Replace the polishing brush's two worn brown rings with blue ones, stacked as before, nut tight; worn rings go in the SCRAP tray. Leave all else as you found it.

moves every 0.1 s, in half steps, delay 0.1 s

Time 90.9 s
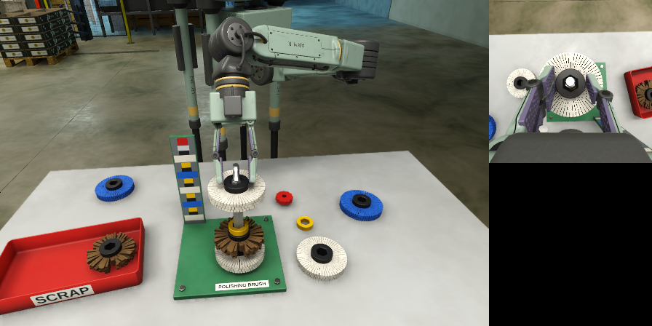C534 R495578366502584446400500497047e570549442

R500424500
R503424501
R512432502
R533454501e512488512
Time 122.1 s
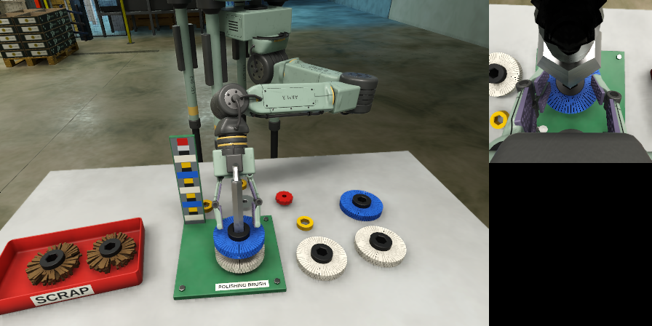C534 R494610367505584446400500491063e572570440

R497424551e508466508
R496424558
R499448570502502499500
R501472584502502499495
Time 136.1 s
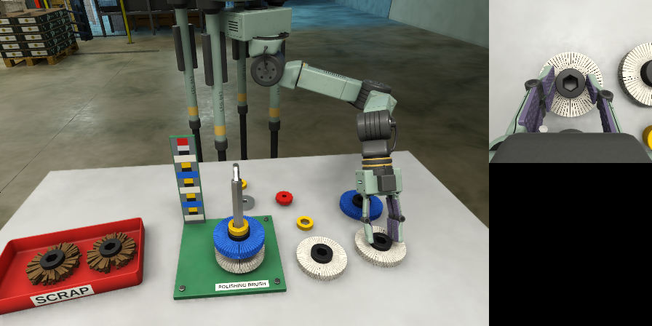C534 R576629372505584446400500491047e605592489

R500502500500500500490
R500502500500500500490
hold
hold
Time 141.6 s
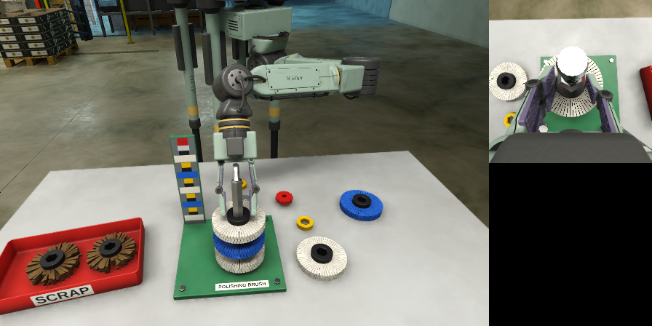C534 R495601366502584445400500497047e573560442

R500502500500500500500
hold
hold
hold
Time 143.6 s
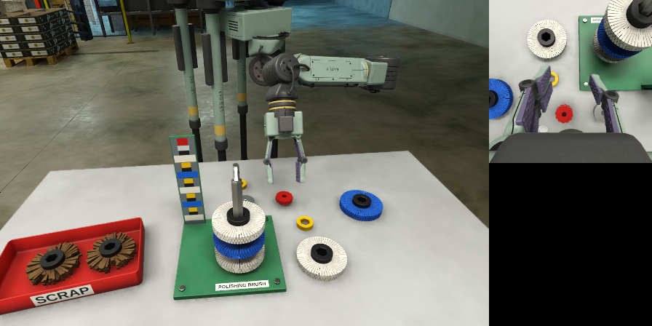C534 R524606397502586448400500495058e599567470

R558574515
R540572498
R522556491
R509534490
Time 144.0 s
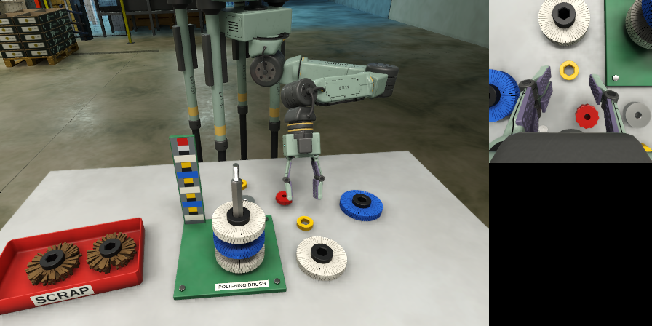C534 R536621399503586449400500495058e605577484

R501516493
hold
hold
hold
hold
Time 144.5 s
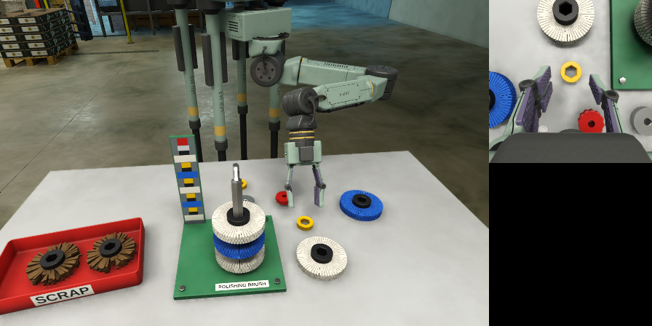C534 R536625398503586450400500495058e605579484

R501510493501498502500
R501520487
R500532480
R500538478e494522490
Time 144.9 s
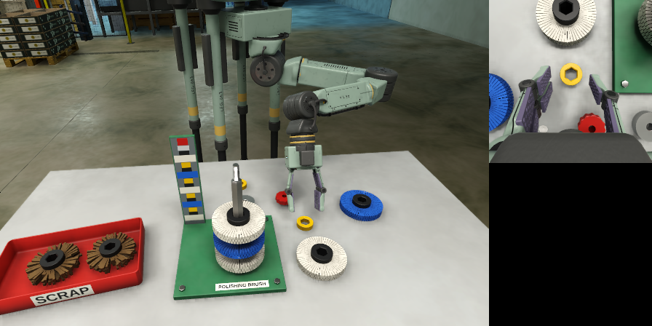C534 R536627396503586450400500494058e605580483

R501532482e495522493
R500520489500500500460e496516495
R500510496500500500460
R499504498500500500460
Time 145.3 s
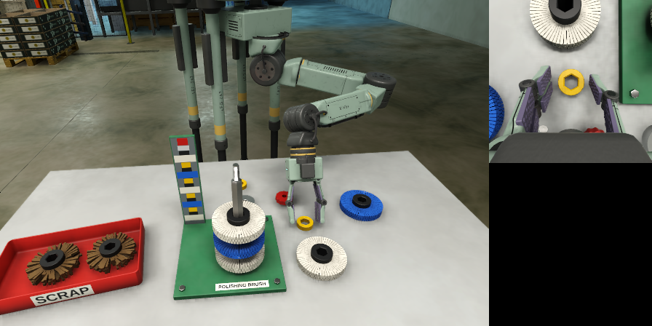C534 R536633393503587450400500494056e604584481

R502502499500500500460
R500500500500500500460
R500500500500500500490
R500500500500500500490
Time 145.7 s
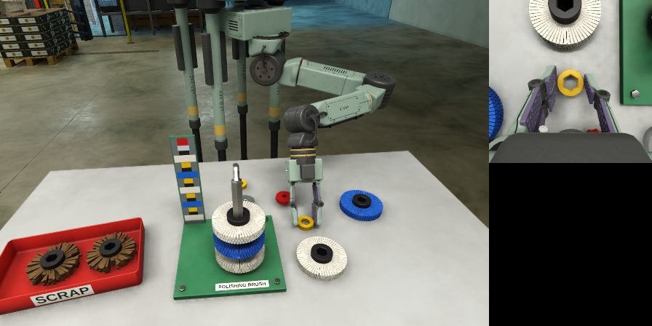C534 R536634392503587450400500494041e604584481

R500500500500500500490
hold
hold
hold
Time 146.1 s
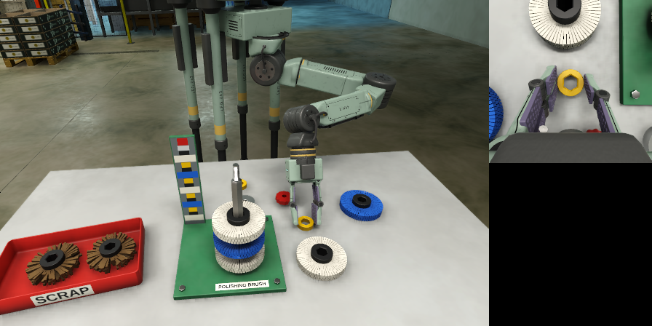C534 R536634392503587450400500494041e604584481

R500488500
R500472500
R497448499
R494426496
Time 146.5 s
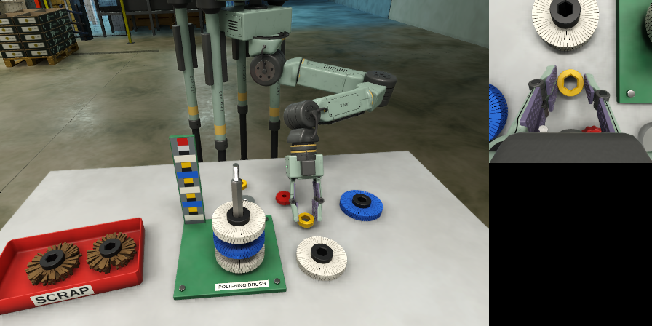C534 R536630392503587450400500494041e604583481

R485412489e491454473
R473408483e483452459
R464408476e475446450
R456408473e469444446
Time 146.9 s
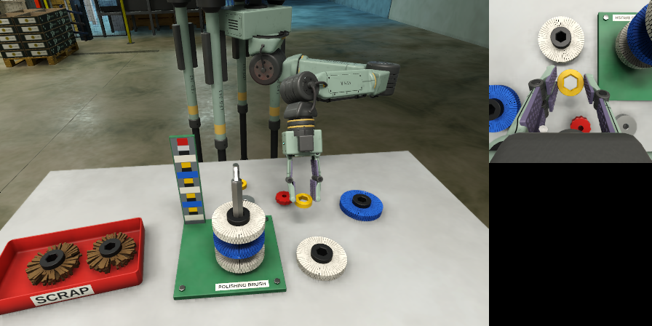C534 R532611390503587450400500494041e602573476

R454406472e464446446
R455410471500498500500
R455410471
R454412472
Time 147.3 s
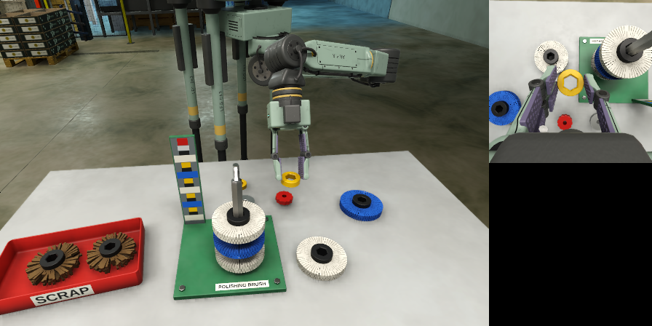C534 R522590383503587451400500493041e594560464

R454412472
R453412470
R444420465e438454455
R433434459e427460450
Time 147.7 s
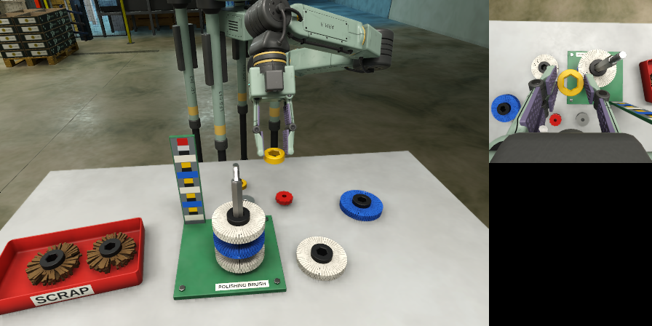C534 R512571377503587451400500493041e584548455

R429464456497498499500e429470454
R435486458e436482460
R452498468
R471506482
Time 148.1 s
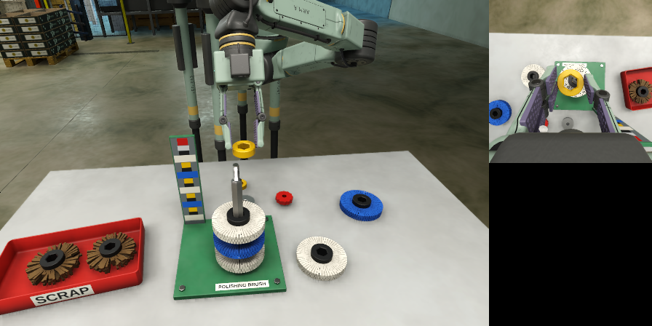C534 R497564368504587450400500492041e568541444

R485506491
hold
hold
hold
R500512500
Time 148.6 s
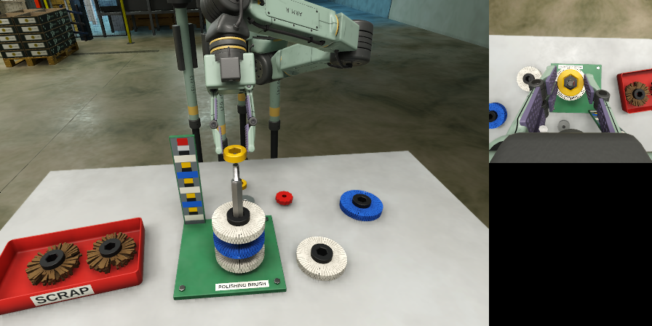C534 R495565366504586450400500492041e565541442

R500524500
R502542499
R502554499
R500550500
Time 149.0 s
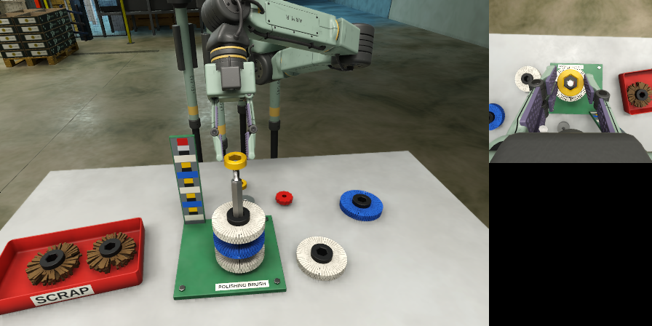C534 R495570366504586450400500492041e566543442

R500544500
R500540500
R500544500
R500556500e506536493
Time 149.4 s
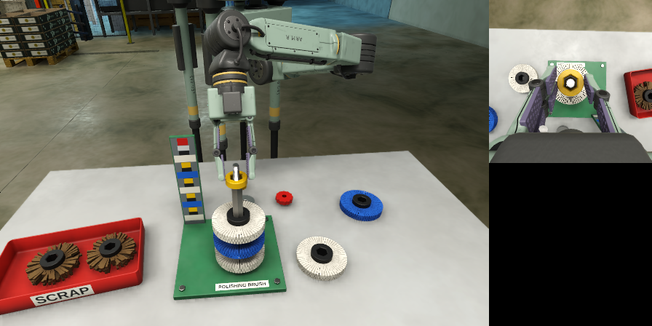C534 R495580366504586450400500492041e568547441

R500564500e508540494
R500564500e507532497
R500550500
R500536500
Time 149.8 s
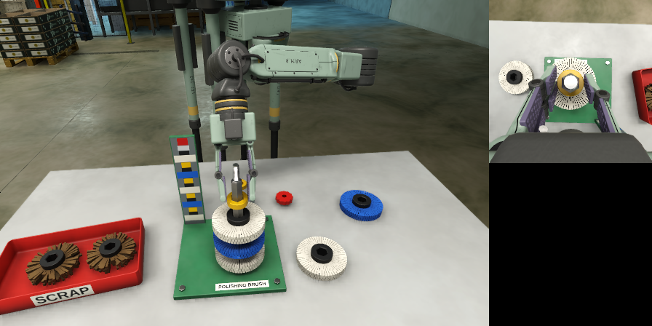C534 R495593366504586450400500492041e570554441

R500520500
R500508500
R500504500502498499517
R500504500
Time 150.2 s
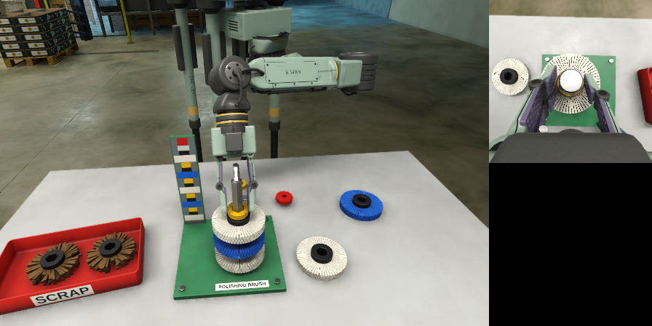C534 R495598366504586450400500492041e570557440

R500502500500500500500
hold
R500500500
hold
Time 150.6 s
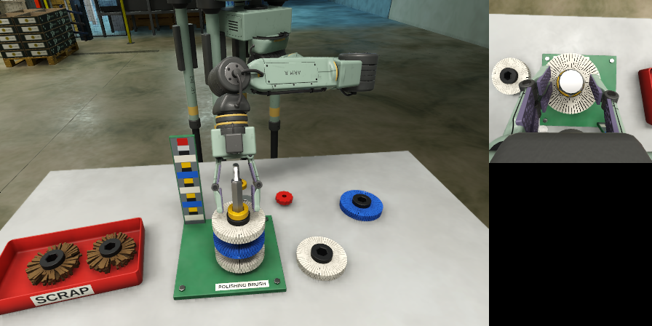C534 R495598366504587450400500491058e570557440

hold
R500490506
R500474515
R499452529
R496434538
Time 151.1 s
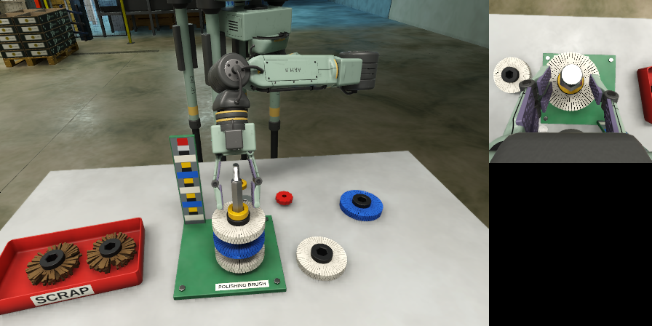C534 R495596367504587450400500491058e571555441

R500422546
R506420550503500501500e510464518
R526442548507500501500e523480523
R552472541511500500508e539496531
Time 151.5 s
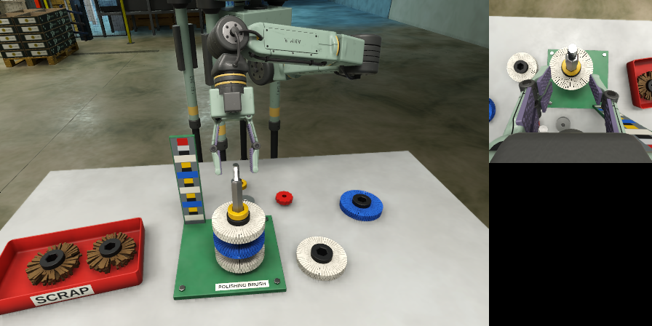C534 R495580377504587450400500492058e572547444

R578502537515500500500
R592524533518500501500
R599534530518500501500
R599540530518500501500
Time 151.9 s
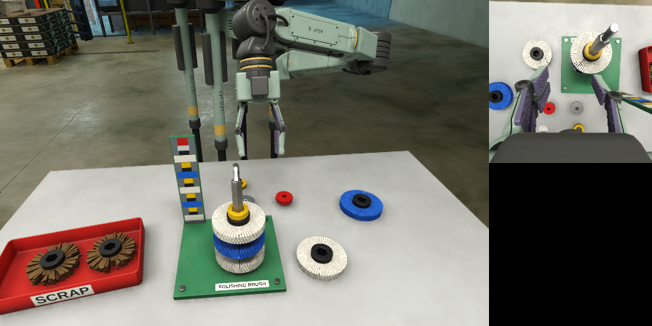C534 R510579385503591459400500492066e583549453

R597544529518498501500
R597548529518498501500e548542553
R592550529518500501500e540544548
R591552527517500499500e537518556
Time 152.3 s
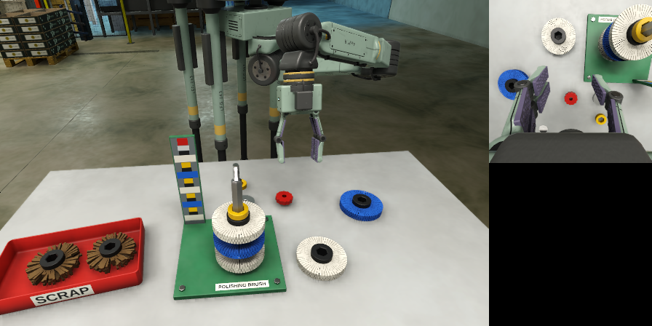C534 R531588392502596471400499491066e595557466

R590550528517500499500e536498565
R592552529517500499500e533510562
R590550528515498500500e526526552
R594554528518498501500e522528547
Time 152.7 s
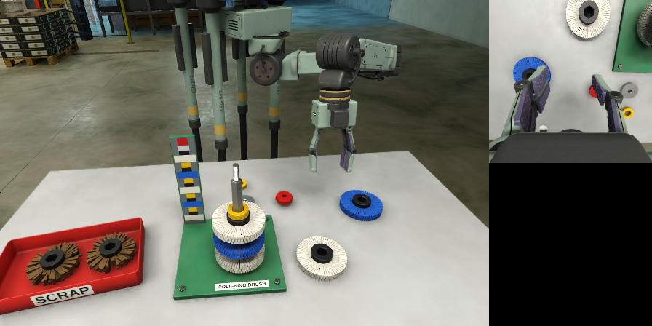C534 R551599399501599483400500492066e603561479

R592550529518500501500
R587552527515500500500
R572558522513500499500
R553562517511500500500
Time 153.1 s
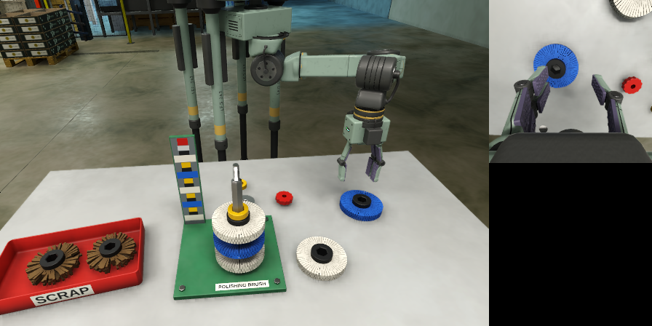C534 R571611405500600495400499491066e607567489

R532552508
R510534502
R501516502
hold
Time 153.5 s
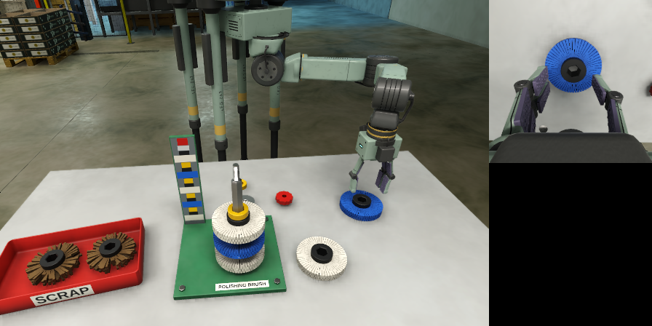C534 R578622407499600500400499491066e608572492

hold
hold
R499500498500504500500
R497502499500510500500
R496506500500520500500
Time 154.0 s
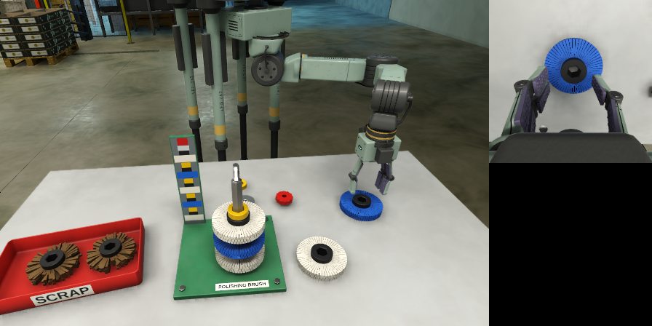C534 R578622407500600500400500492066e608572492

R496508500500528500500
R496508500500530500500
R494510500500526500500
R496522500500516500500
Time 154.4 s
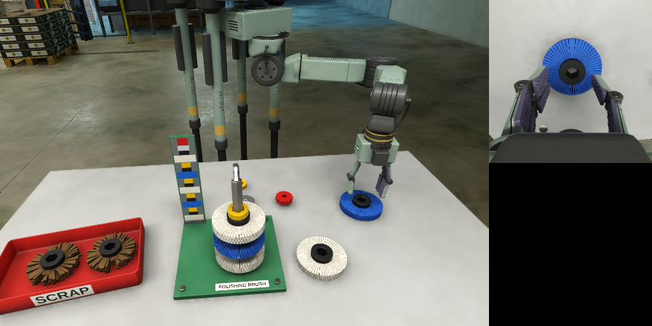C534 R578624407500600500401500510066e608573492

R497532499500508500500
R499528498
R500522500500500500460
R500512500499500498460
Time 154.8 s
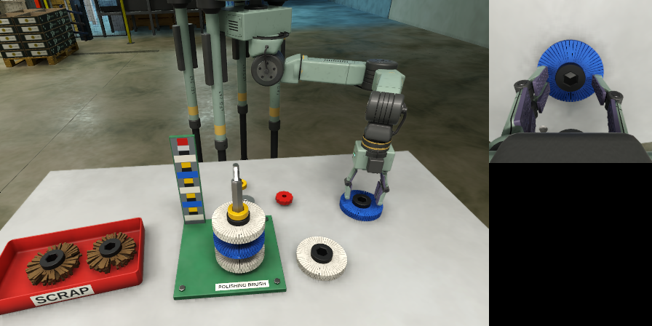C534 R577629407500600500402500519066e608576492

R500506500499500498460
R500500500500500500460
R500500500500500500460
R502500499500500500460
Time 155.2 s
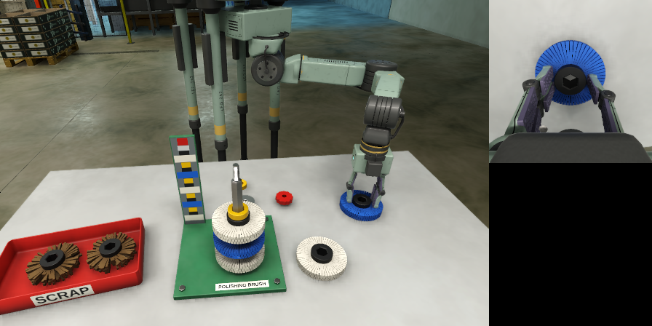C534 R577631407500600500402500519047e608576492

R502500499500500500490
R500500500500500500490
R500500500500500500490
hold
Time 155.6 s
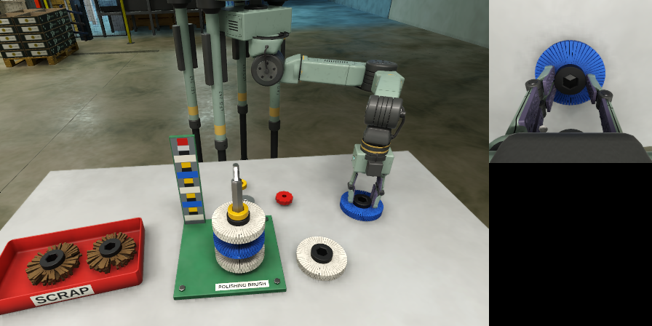C534 R577631407500600500402500519046e608576492

hold
R500488500
R500472500
R497444499e500478496
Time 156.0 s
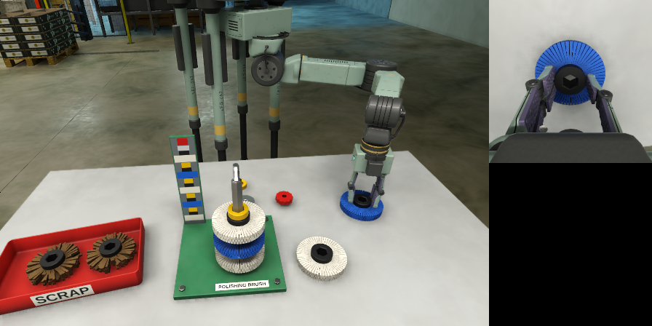C534 R577630407500600500402500519046e608576492

R495422498
R487406495500498500500
R478402490e490430482
R470398486500496500500e484412476
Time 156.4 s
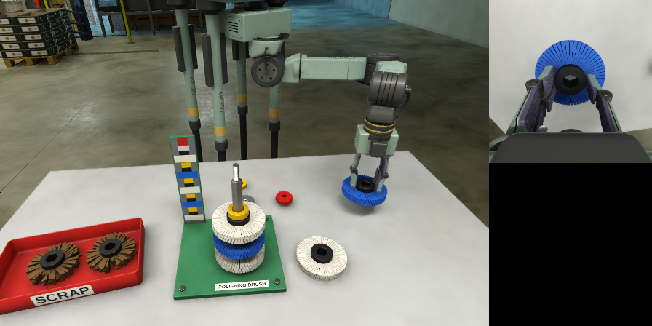C534 R576615407500600500402500518046e607569490

R467402483
R464402482500498500500
R464402482501496502500
R464400482
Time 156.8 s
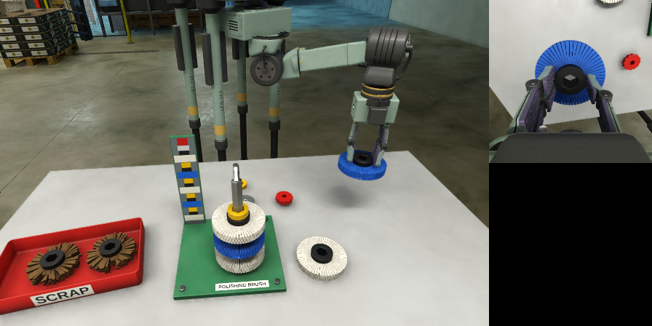C534 R569593403500600500401500516046e603552484

R464400480500496500500
R458404478
R451412477500496500500
R437426468500494500500
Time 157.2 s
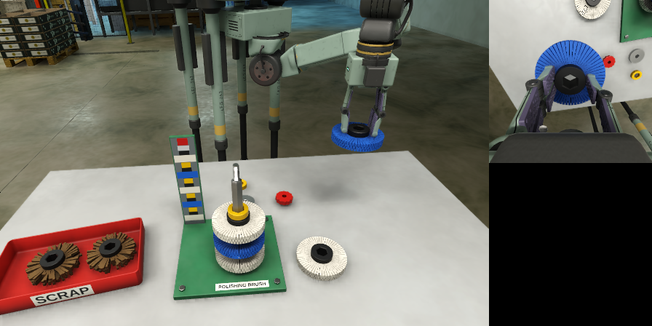C534 R560571399500600500401500513046e596541476

R423442461500492500500
R412468456500492500500
R406484452497492499500
R405494453497490499500e437496437
